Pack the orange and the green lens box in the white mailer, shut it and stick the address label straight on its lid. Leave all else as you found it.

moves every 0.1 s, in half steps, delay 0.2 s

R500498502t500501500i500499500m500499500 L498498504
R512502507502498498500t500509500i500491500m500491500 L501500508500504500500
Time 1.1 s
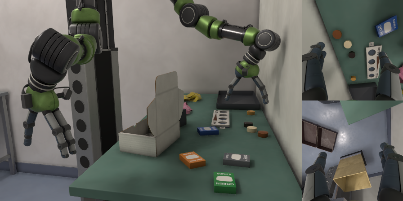C512 R432558407500600500586500449126t500425646i512574647m488574647e443494484 L590557516500600500414500551126t500575645i512426647m488426647e546472563

R529508510504492498500t500512500i500488500m500488500 L505504514498512498500
R559516518508484497500t500511500i500489500m500489500 L511510523496522496500
R590524526510478495500t500510499i500490499m500490499 L514514529496532496500
R614526534513472493500t500511500i500489500m500489500 L516516533496538496500
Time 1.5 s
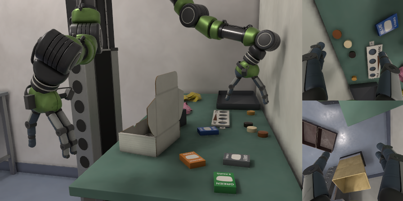C512 R436559408501600502588500452109t500436646i512562647m488562647e444494484 L591558517501600499417501556126t500575645i512426647m488426647e546472563

R626526536510470495500t500511500i500489500m500489500 L518516535496542496500
R632522539508468495500t500512500i500489500m500489500 L518518537496542496500
R632520541506466496500t500503500i500498500m500498500 L516518537494542496500
R633514543504466498500t500512500i500491500m500491500 L516518537494542496500
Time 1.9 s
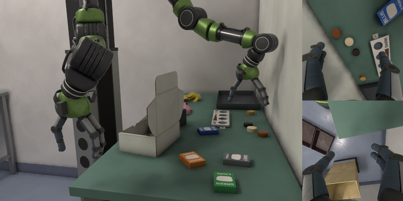C512 R455564413502600509594501467083t500449646i512549647m488549647e449494485 L594561522503600497431504572126t500575645i512426647m488426647e544475566

R633510547502468498500t500501500i500499500m500499500 L516518537494542496500
R631506549500468500500t500511499i500492499m500492499 L516518537496542498500
R631504551498468500500t500498500i500500499m500500499 L516518535496542498500
R629500555496468500500t500498500 L516516535496542498500
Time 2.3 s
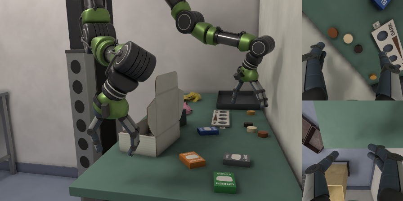C512 R476566420501599511599501485071t500456646i512544647m488544647e455494487 L597564527503600493450508586126t500575645i512426647m488426647e542479570

R628498559494468500500i500502500m500502500 L516516535496542498500
R626498565492468497500 L514516535496540498500
R622498570492470497500 L514516535496540496500
R617500578492470497500 L514516533496542496500
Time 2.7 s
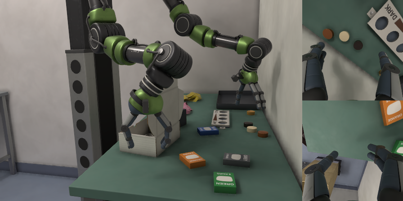C512 R497566429498600508600501503072t500455646i512544646m488544646e461494490 L600567532502599490471510595126t500575645i512426647m488426647e540481573

R615504582492470497500 L514516533494542496500
R607510585492470497500 L516516533494542496500
R597516585494472496500 L516516533496542496500
R579526577494476496500 L516516531496542496500
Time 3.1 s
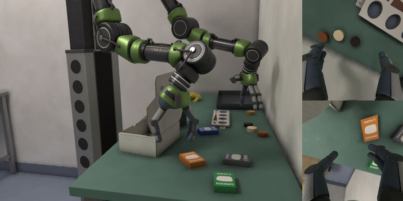C512 R516567441498600503598501520073t500455646i512544646m488544646e467493494 L602570537501599487494513599126t500575645i512426647m488426647e537485578

R560536562496482496500 L514514529496542494500
R537542543498488498500 L512512527496538494500
R518542523 L511510523496534494500
R505534510 L507506515498524496500
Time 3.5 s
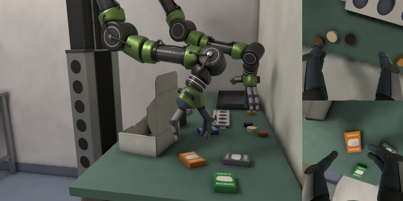C512 R527572452499600500595501531073t500455646i512544646m488544646e471493497 L605573542500599485518515597126t500575645i512426647m488426647e535487582

R500520504
L502500504
hold
hold
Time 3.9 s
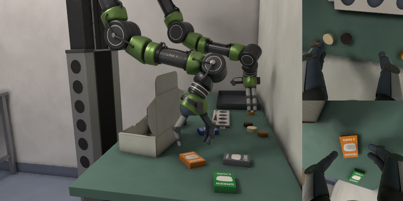C512 R528577453500600500595500532073t500455646i512544646m488544646e473492497 L606574544500599484528515595126t500575645i512426647m488426647e533488583

hold
hold
L498498502
R498498502 L496496502
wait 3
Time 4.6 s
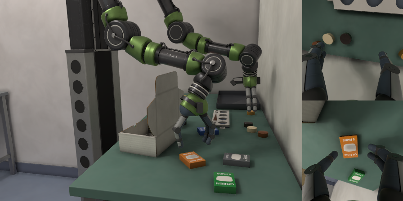C512 R528577453500600500595500532073t500455646i512544646m488544646e473492497 L606574544500599484528515595126t500575645i512426647m488426647e533488583

hold
R494506498
R492516495
R489534489500502498500
R485548487
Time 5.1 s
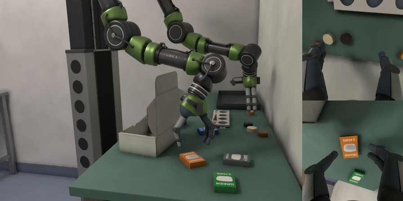C512 R528578453500600500595500532073t500455646i512544646m488544646e473492497 L606574544500599484528515595126t500575645i512426647m488426647e533488584

R487552489
R490548493t500504500i500495501m500495501
R496538498498500500500
R496526500t500505500i500495500m500495500
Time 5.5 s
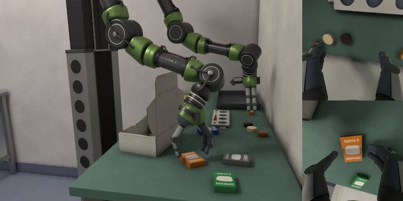C512 R526586451500600500595499531071t500455646i512544646m488544646e475490494 L606574544500599484528515595126t500575645i512426647m488426647e533488583

R498514502t500505500i500495500m500495500
Rt500505500i500495500m500495500
Rt500505500i500495500m500495500
Rt500505500i500495500m500495500
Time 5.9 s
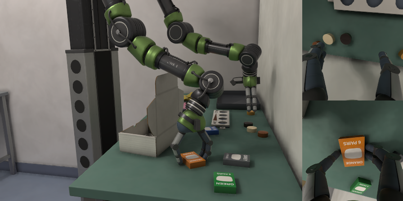C512 R526589451500600500595500531059t500461646i512537647m488537647e477489493 L606574544500599484528515595126t500575645i512426647m488426647e533488584

Rt500505500i500495500m500495500
Rt500505500i500495500m500495500
Rt500501500i500499500m500499500
R498496502t500505499i500497499m500497499
R498484502t500508498i500495499m500494499
R498470502t500510498i500493499m500493499
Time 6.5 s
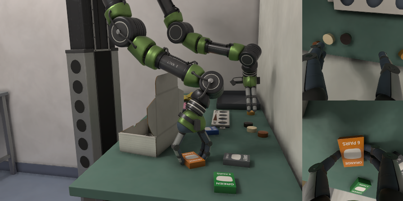C512 R526589451500600500595500531051t500465646i512533647m488533647e477489493 L606574544500599484528515595126t500575645i512426647m488426647e533488584

R498458500i500493499
R498456502i500492498m500492498
R498468502
R498480502i500492499
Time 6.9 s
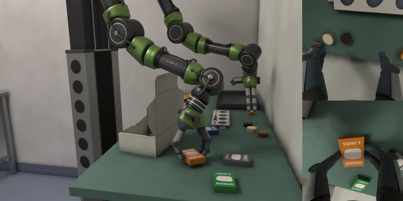C512 R526585451500600500595500531049t500467645i512533647m488533647e474491495 L606574544500599484528515595126t500575645i512426647m488426647e533488584

hold
hold
hold
hold
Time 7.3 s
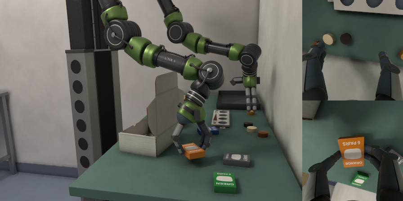C512 R526582451500600500595500531049t500467645i512532647m488532646e473492496 L606574544500599484528515595126t500575645i512426647m488426647e533488583

R493486485498494502500
R486470467496486502500
R472446444492476505500
R457426429487468509500
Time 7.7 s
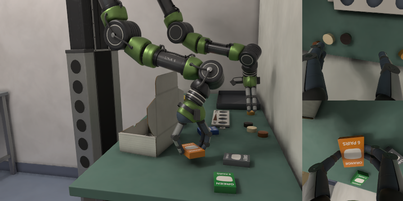C512 R525580449500600499594501534049t500467645i512532647m488532646e472492496 L606574544500599484528515595126t500575645i512426647m488426647e533488584

R441412424485464513500
R427406429485464517500
R416404442485464521500
R409404454484466525500
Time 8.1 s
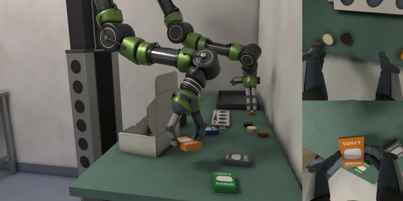C512 R517568437495600492586509550049t500467645i512532647m488532646e465494498 L606574544500599484528515595126t500575645i512426647m488426647e533488584

R400406471486468527500
R395408487486470529500
R389416509488470529500
R386424528490470529500
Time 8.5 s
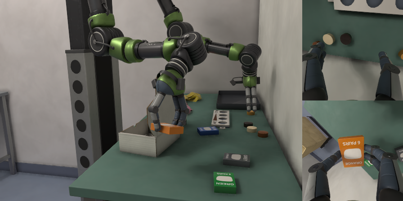C512 R502553431484597482573524564049t500467645i512532647m488532646e454497504 L606574544500599484528515595126t500575645i512426647m488426647e533488583

R386440553492466528500
R393456573496464524500
R404482592499460518500
R419506605503458510500
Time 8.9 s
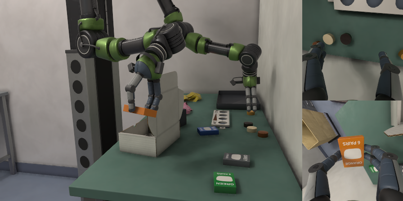C512 R484542437474593474556536575049t500467645i512532647m488532646e438498516 L606574544500599484528515595126t500575645i512426647m488426647e533488583

R430526612508456505500
R442538614514456499500
R449540611516458495500
R455538605519460491500
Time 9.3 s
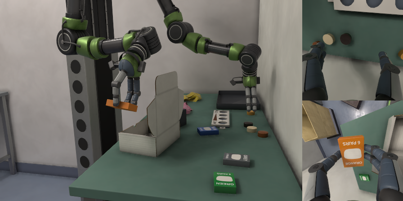C512 R472544454477593471535536587049t500467645i512532647m488532646e416493527 L606574544500599484528515595126t500575645i512426647m488426647e533488583

R463532598521460491500
R474526590523460491500
R488522583522460493500
R503520574522462493500
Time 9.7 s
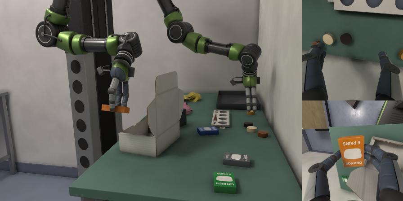C512 R466550470487596477515525596049t500467645i512532647m488532646e397485529 L606574544500599484528515595126t500575645i512426647m488426647e533488583

R526518566520462493500
R546518559520462493500
R571518553520462493500
R587518550518462495500
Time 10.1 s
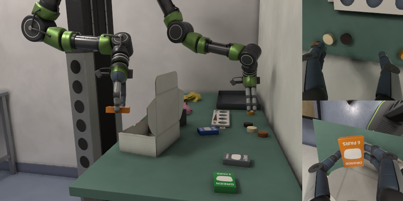C512 R469554481494599486495514599049t500467645i512532647m488532646e389481523 L606574544500599484528515595126t500575645i512426647m488426647e534488583

R597520551516462495500
R597524551514464495500
R587536548512468495500
R571544541512472497500
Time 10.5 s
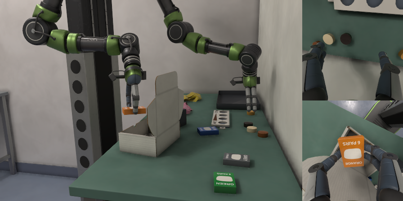C512 R484557489498600494474505596049t500467645i512532647m488532646e396486516 L606574544500599484528515595126t500575645i512426647m488426647e533488583

R548548529
R527544518504490498500
R511530509502496498500
R502516504
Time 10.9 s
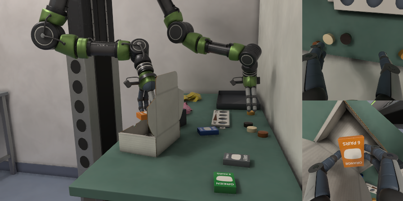C512 R494564495500600499463501593049t500467645i512532647m488532646e403490513 L606574544500599484528515595126t500575645i512426647m488426647e533488583

hold
hold
hold
R500508502
